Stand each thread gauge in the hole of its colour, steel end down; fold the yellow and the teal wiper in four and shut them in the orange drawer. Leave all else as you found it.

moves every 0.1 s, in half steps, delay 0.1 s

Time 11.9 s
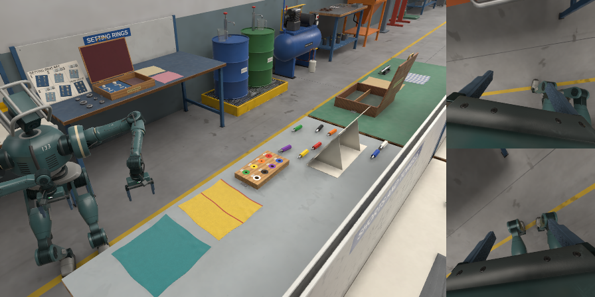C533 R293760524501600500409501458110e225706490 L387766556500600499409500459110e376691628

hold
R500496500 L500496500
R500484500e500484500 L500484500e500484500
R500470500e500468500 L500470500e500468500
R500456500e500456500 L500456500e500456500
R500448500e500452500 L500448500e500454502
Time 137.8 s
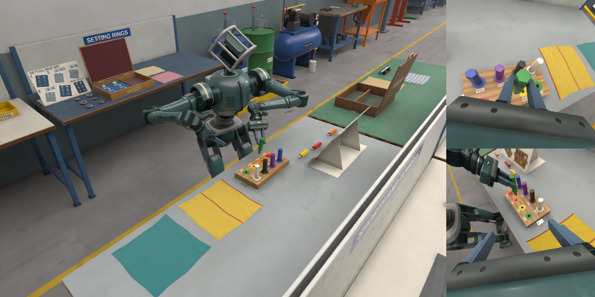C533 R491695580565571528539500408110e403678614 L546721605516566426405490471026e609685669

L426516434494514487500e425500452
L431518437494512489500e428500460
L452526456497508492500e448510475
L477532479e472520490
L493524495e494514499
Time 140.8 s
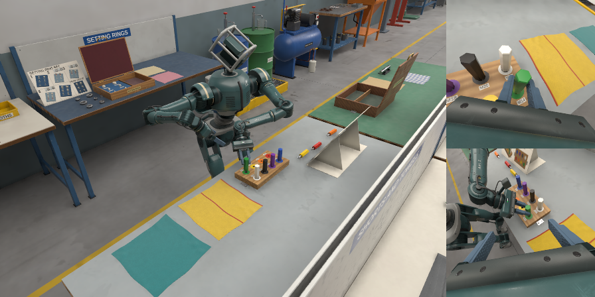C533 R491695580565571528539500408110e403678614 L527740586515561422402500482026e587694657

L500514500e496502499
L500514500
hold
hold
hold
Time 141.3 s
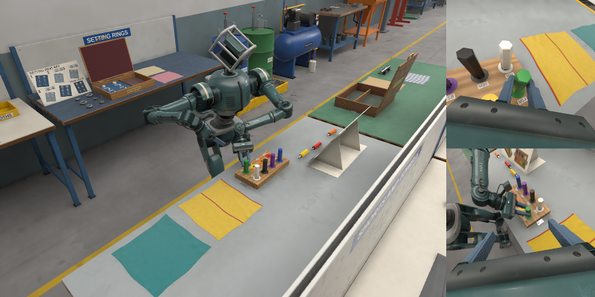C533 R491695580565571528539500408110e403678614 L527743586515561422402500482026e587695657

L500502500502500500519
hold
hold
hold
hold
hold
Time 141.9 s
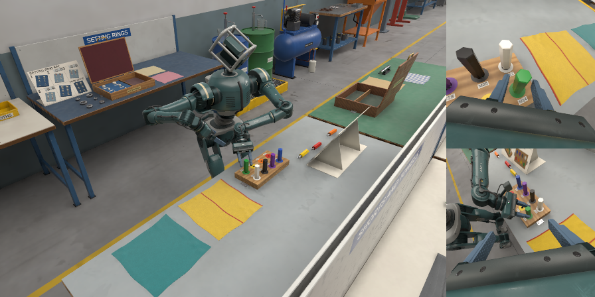C533 R491695580565571528539500408110e403678614 L527743586515562423402501482045e587695657

hold
hold
L496486517498500500500
L494470533
L494460541
L499460538500498500515
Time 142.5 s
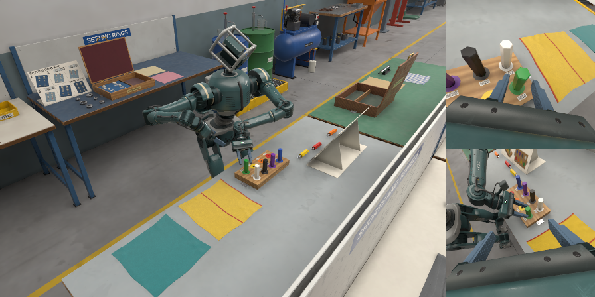C533 R491695580565571528539500408110e403678614 L526740590515561422402500482045e588694657

L519452534501492508500e525476507
L542440528504486516500
L558434522506482517500
L555438521506482517500
L534460513504488512500
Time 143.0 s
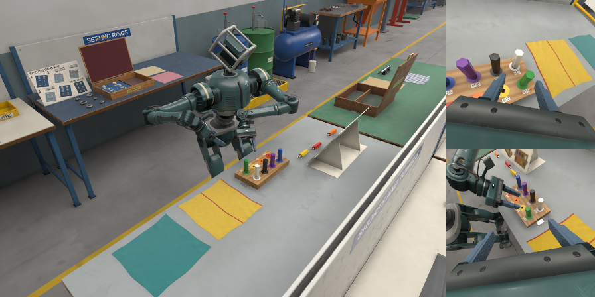C533 R492695580565571528539500408110e403678614 L533726598516564425404492474060e596689660

hold
hold
hold
hold
L517504508504490512500
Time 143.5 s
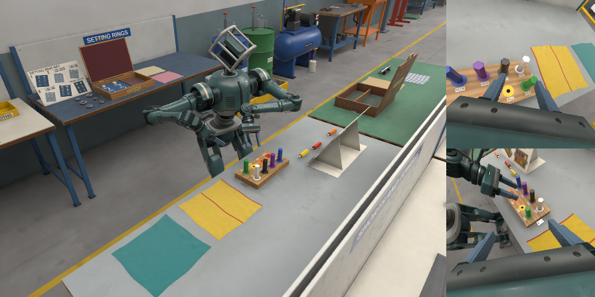C533 R491695580565571528539500408110e403678614 L537721600516566427406488468060e600687662

L537506517507480521500
L547508522508474527500e536518529
L547510522508474527500
L543510520510476527500
L545510520510476527500
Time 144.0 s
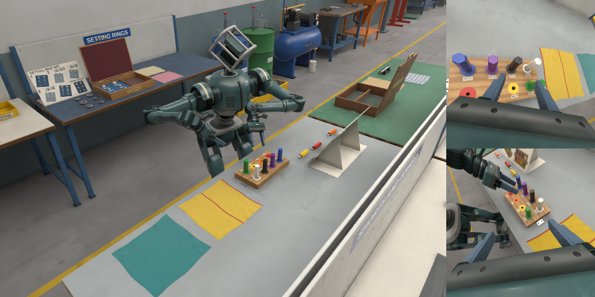C533 R492695580565571528539500408110e403678614 L545723604515572432416474453060e606691668

L545508520508474527500
L543508520508474527500
L543508520510476525500
L543508520510476525500e532512540
L543508520508474527500
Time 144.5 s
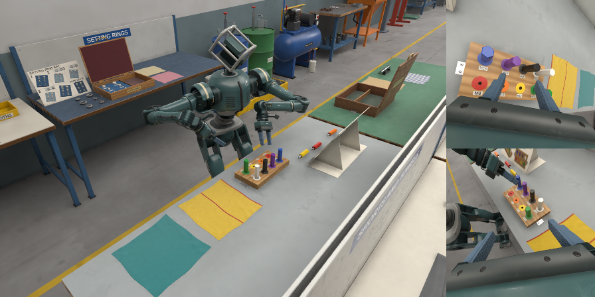C533 R491695580565571528539500408110e403678614 L557725610511580441436460434060e615698678

L543508520508474527500
L543508520510476527500
L543508520510476525500
L543508520508474527500
L543508520508474527500
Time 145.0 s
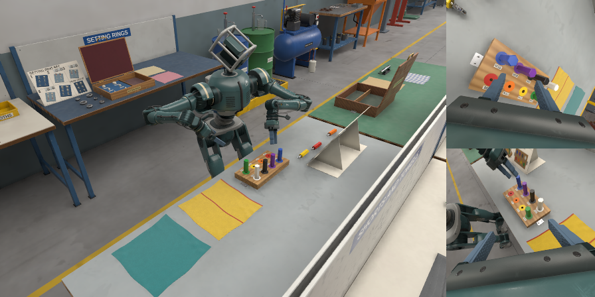C533 R491695580565571528539500408110e403678614 L568727615503586449464453419060e621701689

L543508520508476527500
L543508520510476525500
L543506520510476525500e519502548
L543506518508474527500e517500548
L543506518508474527500
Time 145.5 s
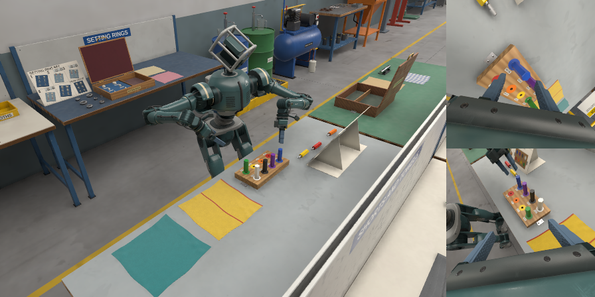C533 R491695580565571528539500408110e403678614 L579729621492589455494454411060e626704702

L541508519508476527500
L541506519508476527500
L543506518510474527500
L543506518510476525500
L543506518510476525500
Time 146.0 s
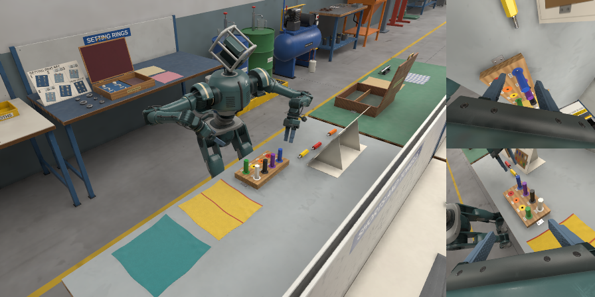C533 R491695580565571528539500408110e403678614 L590730626480588457526463411060e629705715

L541506521508476527500
L541506519508474527500
L543506518508474527500
L541510519510476525500
L543530518507480521500
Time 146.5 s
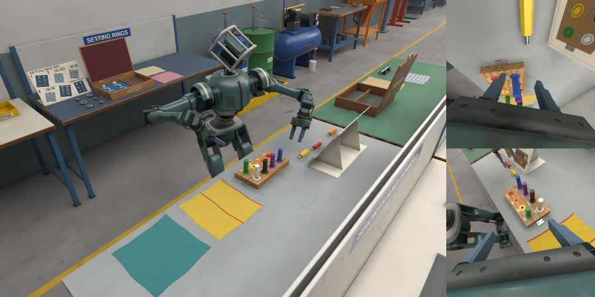C533 R491695580565571528539500408110e403678614 L601732631468585458553479418060e630705726

L543550518506484517500
L545564520506484517500
L545564518504484516500
L545564518504484516500
L543558518504486516500
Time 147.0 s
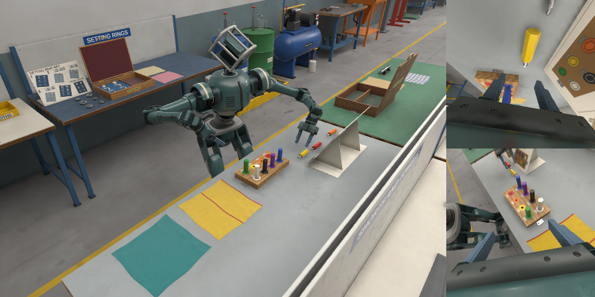C533 R491695580565571528539500408110e403678614 L612744636460581456568494427060e629707734

L528538512
hold
L500502500
hold
L500504500
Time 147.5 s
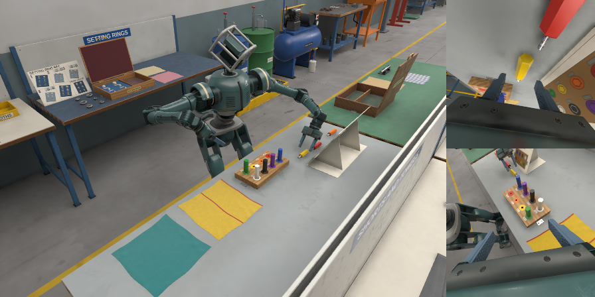C533 R491695580565571528539500408110e403678614 L618752638457579455572500431060e628709737

L498516500502498500500
L500534502
L503542504
L503542504500498500500e496508503
L500526502e500502500
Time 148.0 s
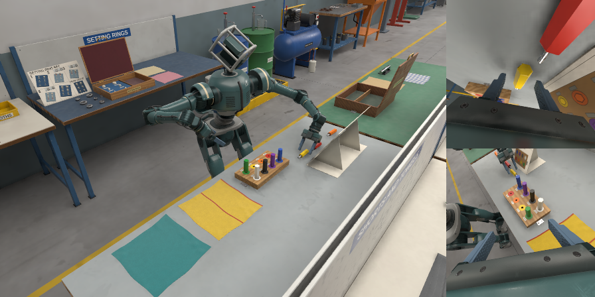C533 R491695580565571528539500408110e403678614 L618759639458579455573500432060e627711737

hold
hold
hold
L502502500500500500460
L502502500500500500460
L500502500500500500460
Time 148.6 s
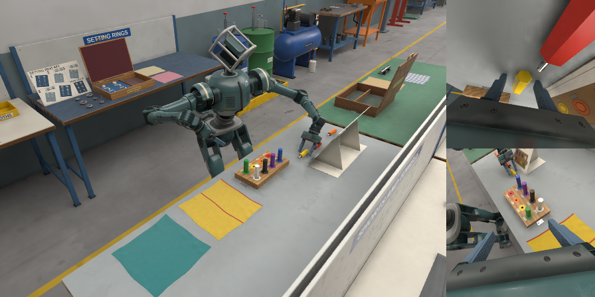C533 R491695580565571528539500408110e403678614 L619761639458579455573500432052e627711737

L498502500502500500460
L496502501502500502461
hold
hold
L498502500500500500500
hold
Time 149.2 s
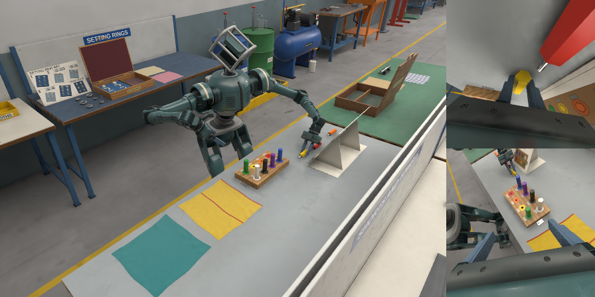C533 R491695580565571528539500408110e403678614 L618761639458579455574500432027e627711737

hold
L500478500
L500452500
L502434498
L500438500498502498500
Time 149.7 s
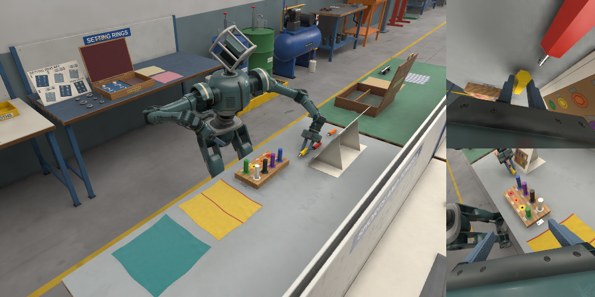C533 R492695580565571528539500408110e403678614 L618757639458579455574501432026e628709737

L492448501497510490500
L486458502494518483500
L482464500493522477500
L482466502492524475500
L482466502493524477500
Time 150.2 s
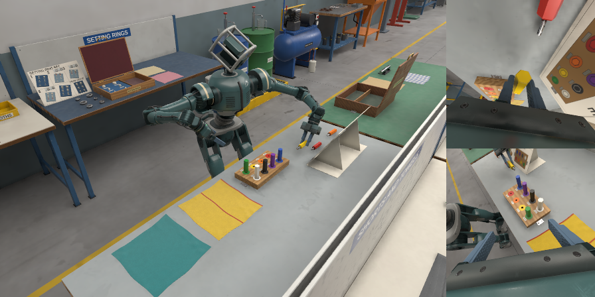C533 R491695580565571528539500408110e403678614 L616744639463582457565490425026e630705738

L482464502493524477500
L482464500493522477500
L482464500490522475500
L482464502491522477500
L482464502493524477500
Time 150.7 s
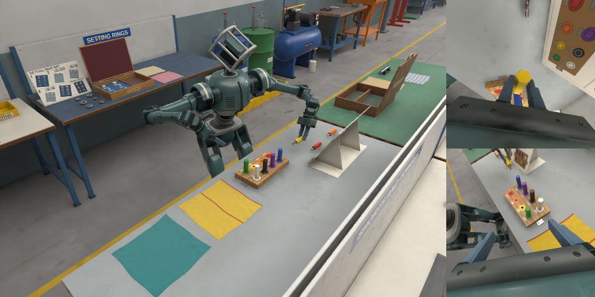C533 R491695580565571528539500408110e403678614 L611735640473587458544472415026e631702736

L482464500493524477500
L482464500493524477500
L482464500493522477500
L480466501492522475500
L471476494492524475500
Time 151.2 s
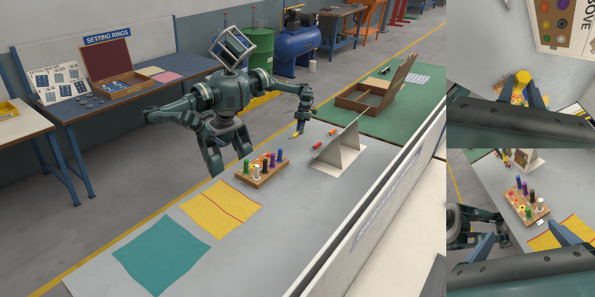C533 R492695580565571528539500408110e403678614 L606725640483589457518460410026e632699733

L462484487490526475500
L457492482490526473500
L457492482490526473500
L455492482492524473500
L455490482492526473500
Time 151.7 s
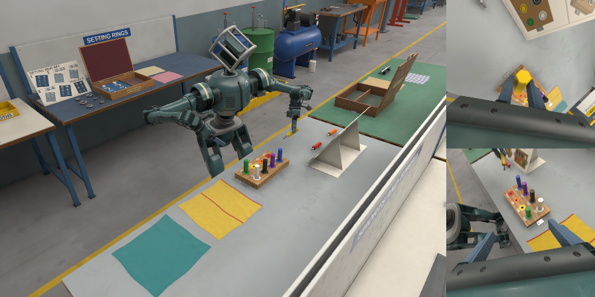C533 R491695580565571528539500408110e403678614 L597722637495588453487453413026e632700725

L455492482492526475500
L457492482492526475500e493496452
L455492482490526473500e491492451
L455490482490526473500
L453490482490526473500
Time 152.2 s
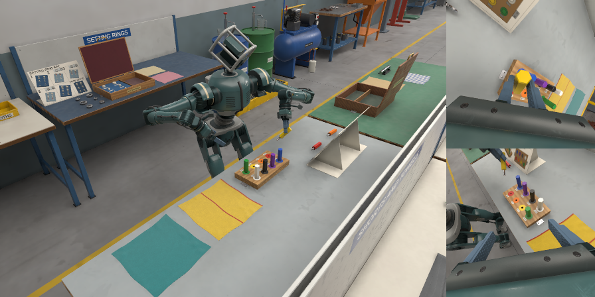C533 R492695580565571528539500408110e403678614 L586720632505585447456454423026e631700712

L455490482492524473500
L455490480492524473500
L455492480492526475500
L455492482490526475500
L455490482490526473500
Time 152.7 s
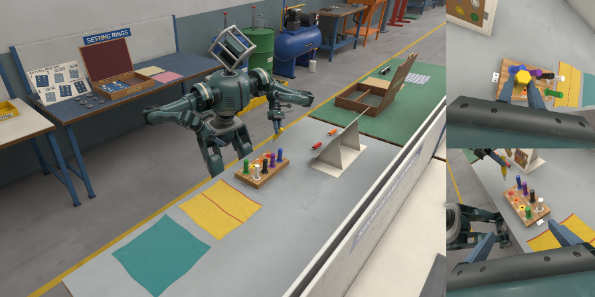C533 R491695580565571528539500408110e403678614 L574717626512579439430463439026e627699698

L453490482492526473500
L451492479492526473500
L444506463492524475500
L434522447490524475500e455496436
L429532437491524477500e449498436
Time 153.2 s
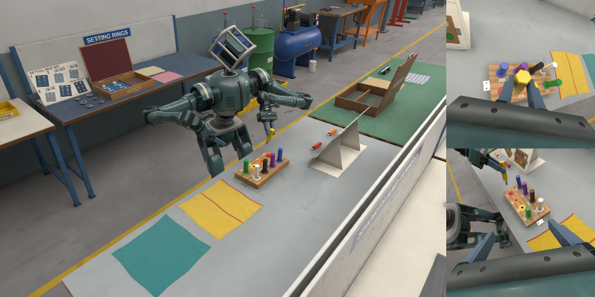C533 R492695580565571528539500408110e403678614 L561716620516571431411480459026e620697685

L428532435493524477500e445498439
L428532435493522477500e439502442
L431532439493522477500e440500448
L452536458494514487500e459508469
L475538479497506496500
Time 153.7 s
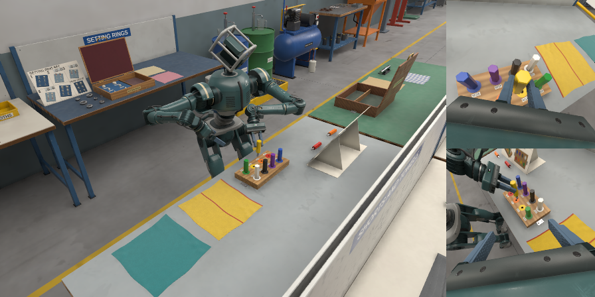C533 R492695580565571528539500408110e403678614 L543725603515562423402498479026e606697669

L489542491
L493540491
L493526495
L498510498
hold
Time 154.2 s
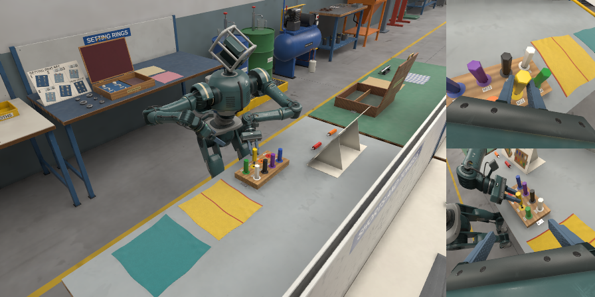C533 R491695580565571528539500408110e403678614 L539734599515561422402500482026e602701667

hold
L500500500500500498500
L500502498
L498504498498500498500
L498504498
L500504500
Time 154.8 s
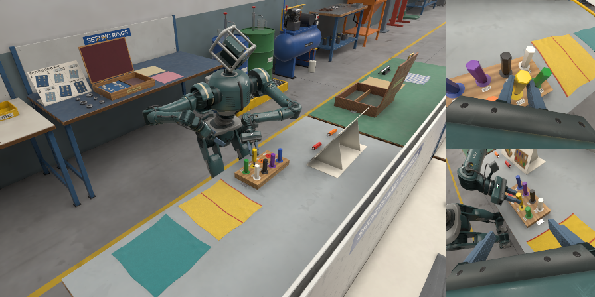C533 R491695580565571528539500408110e403678614 L539735599515561422402501482026e601702667

L500504500
L500504500
L500504500
L500506500
L500508500
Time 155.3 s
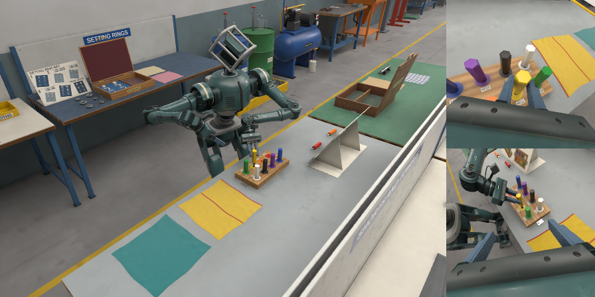C533 R491695580565571528539500408110e403678614 L539736599515560422402501482026e601702667

L500508500
L500508500
L500510500
L500514500
L500514500
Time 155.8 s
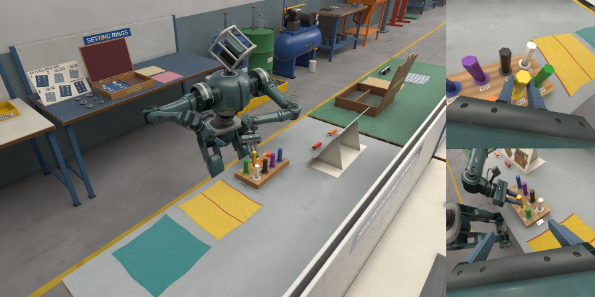C533 R491695580565571528539500408110e403678614 L539738599515561422402501482026e601704667

L500514502e500500500
L500514502
L500514500
hold
hold
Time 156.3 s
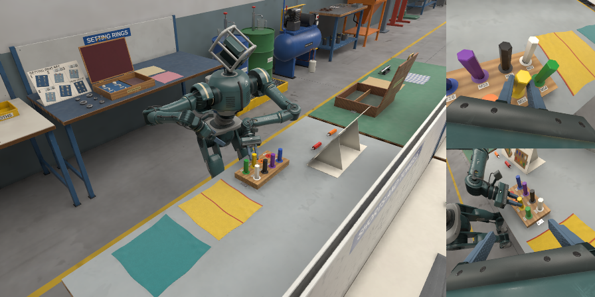C533 R491695580565571528539500408110e403678614 L539742599515560422402501482026e601705668

L500500500
hold
L500500500500500500520
hold
hold
hold
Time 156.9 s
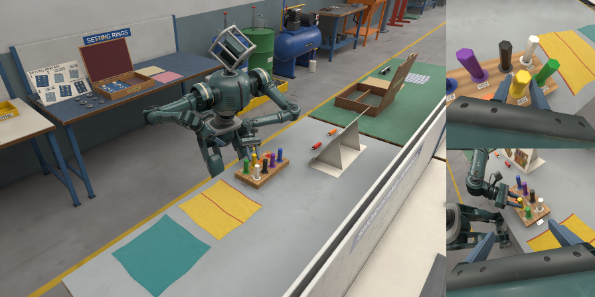C533 R491695580565571528539500408110e403678614 L539743599515560422402501482042e600705668

hold
hold
L498482512
L497462523
L496450529
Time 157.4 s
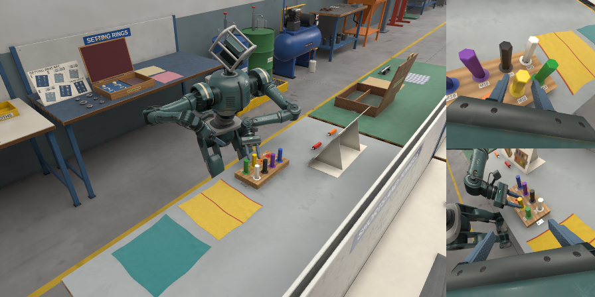C533 R492695580565571528539500408110e403678614 L538740600515560422402501482046e601705668

L498452531500498500504
L519456532501494504500e521480507
L543462532503492510500e540480525
L557464534506490513500e552484537
L559464534506488513500e548488540
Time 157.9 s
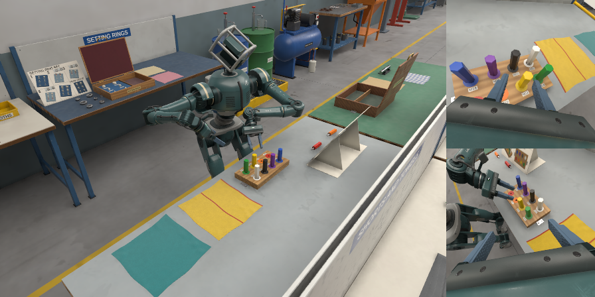C533 R491695580565571528539500408110e403678614 L543729609516562423403497478050e606700670

L557462534504488512500e548486542
L553464531504488512500
L533478522
hold
L500500500
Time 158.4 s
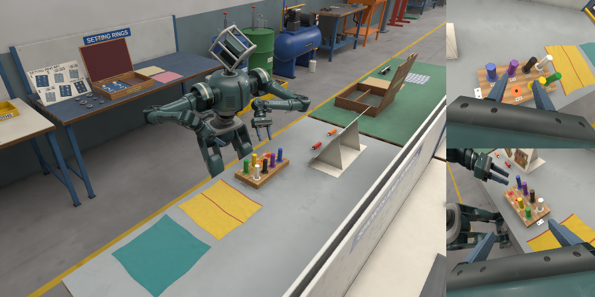C533 R492695580565571528539500408110e403678614 L555721617516566426405489469050e616697680

hold
hold
hold
L528504512506490511500
L554506525509480521500
L569506531510476525500
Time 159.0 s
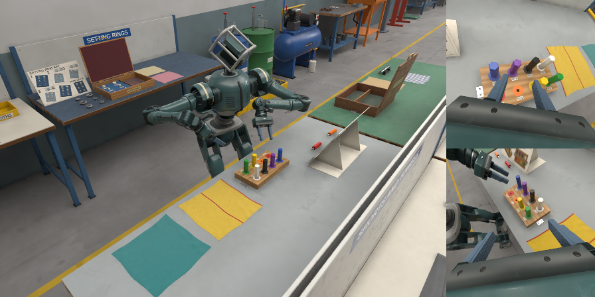C533 R491695580565571528539500408110e403678614 L559721618516568429408485465050e618698682

L567506531510478525500e542502571
L567506531510478525500e539498575
L567506531510476525500e535498576
L567506531510476525500e529498575
L565506531510478525500e527494579
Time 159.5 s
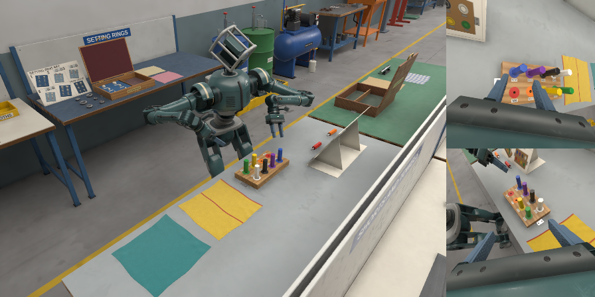C533 R492695580565571528539500408110e403678614 L576723627513577438423469445050e628699701

L567506531510476525500
L565506531510476525500
L565506531510476525500
L567504529510478525500
L565504529510478525500
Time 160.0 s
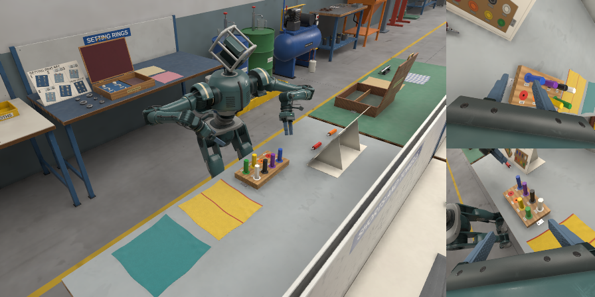C533 R491695580565571528539500408110e403678614 L593724635507584446445458428050e633697721

L565504529510478525500
L563506532510478525500
L565506533510476525500
L564508540509476523500
L565510548509478523500
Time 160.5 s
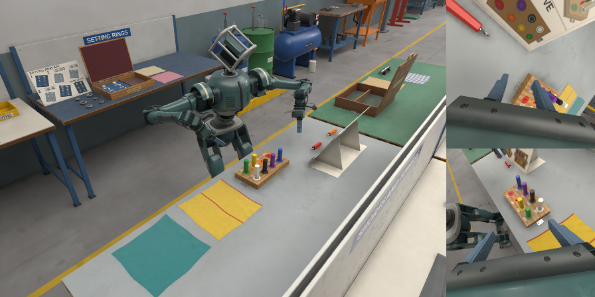C533 R491695580565571528539500408110e403678614 L610725644497588453471455416050e633692738

L564514554511478525500
L564512554510476525500
L564514554510476525500
L564512554510478525500
L564512554510478525500
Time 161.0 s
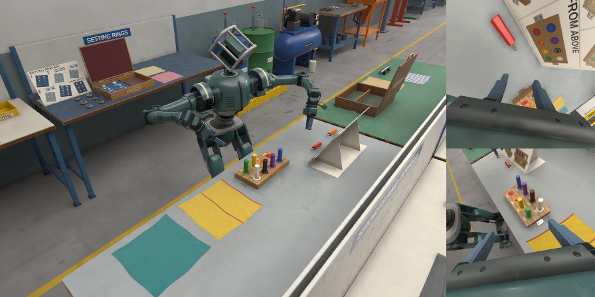C533 R491695580565571528539500408110e403678614 L626729658485590459499458409050e630686754

L564512554510476525500
L564512554510476525500
L564512552511478523500
L564512554511478525500
L564512552510478525500
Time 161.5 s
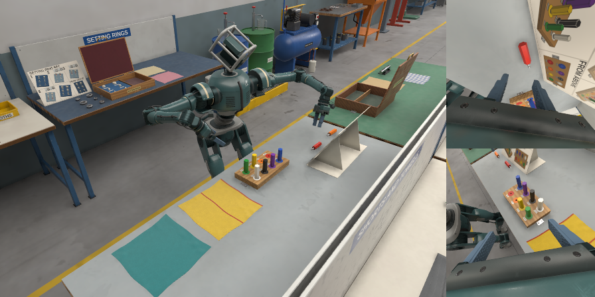C533 R491695580565571528539500408110e403678614 L643731672473589462526469409050e627682761

L562512552510478525500
L562512552509478523500
L564512552509476523500
L564514552509478523500
L561530544509482521500
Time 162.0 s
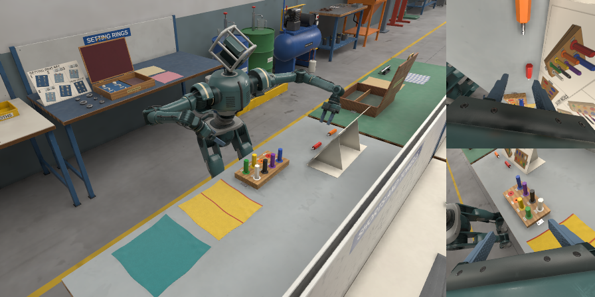C533 R491695580565571528539500408110e403678614 L659734686461584461550484415050e627683761

L556546537508486515500
L555556533506488511500e516530453
L555556533506488511500e514530443
L551548529505490509500
L542544526505492507500
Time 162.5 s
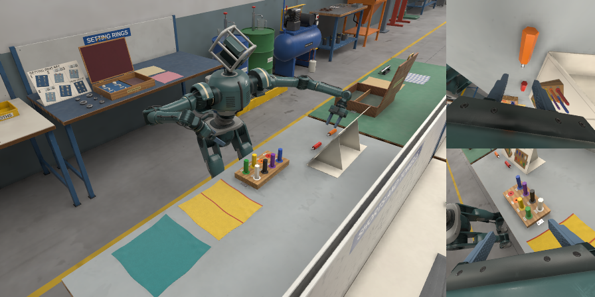C533 R491695580565571528539500408110e403678614 L674746696454580460562496421050e631690750

L535536521505492505500
L520522511503496504500
hold
hold
hold
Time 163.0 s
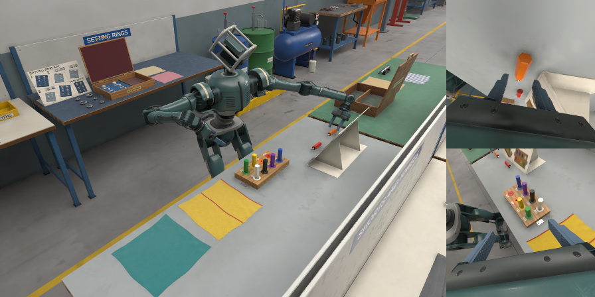C533 R491695580565571528539500408110e403678614 L679752699452578460565500424050e633695736

hold
L502516502502492498500
L503534504504484497500
L503542506503480495500
L503540504503482495500
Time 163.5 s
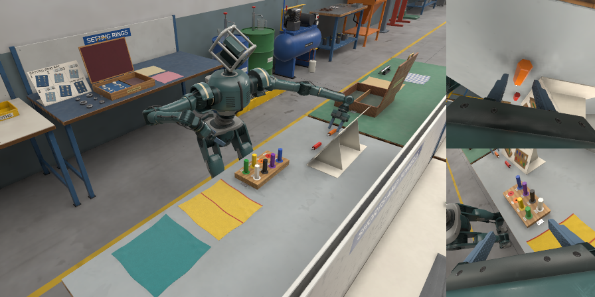C533 R491695580565571528539500408110e403678614 L679757699456580458570501428050e632696738

L503524504
L500510502500496500500
hold
hold
L502500500502500500460
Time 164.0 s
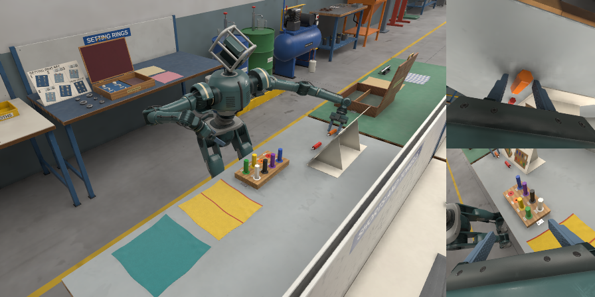C533 R491695580565571528539500408110e403678614 L680761700460581456574500433050e631698742

L502500500502500500460
L500500500500500500460
L498500500500500500461
hold
L500500500
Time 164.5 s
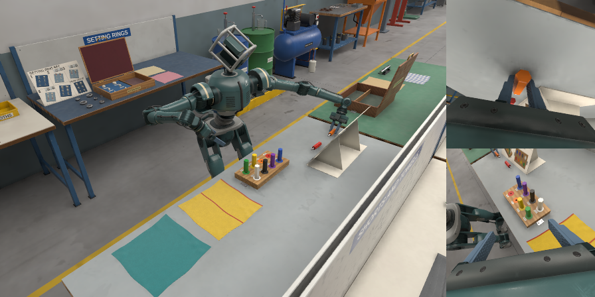C533 R491695580565571528539500408110e403678614 L680761700461581457574501433027e631698742

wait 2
L502476500
L502452500
L500438500
L495440497498500498500
L476446487497506494500
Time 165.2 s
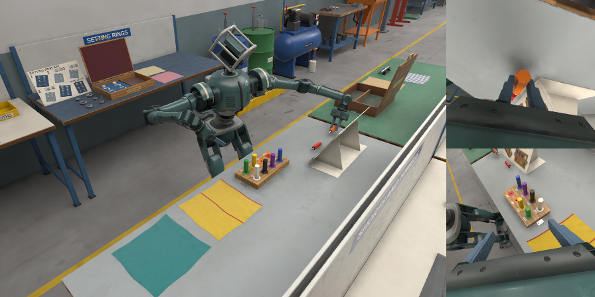C533 R491695580565571528539500408110e403678614 L680753700461581457575501433026e631694746

L452454474496512488500
L435458467494514487500
L428456463494514485500
L428456463494516485500
L428456463494516485500
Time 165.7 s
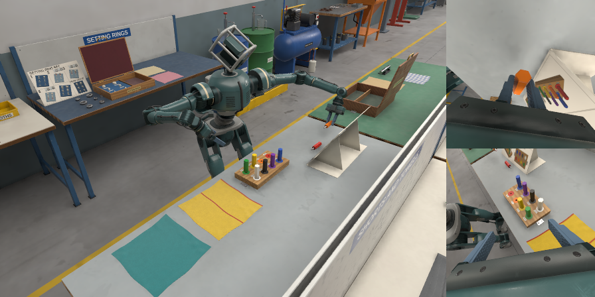C533 R492695580565571528539500408110e403678614 L668741694466584458568491427026e627683761

L431466457493520481500
L432476447493524477500
L433482439492526475500
L435482438490526473500
L433482439490526473500
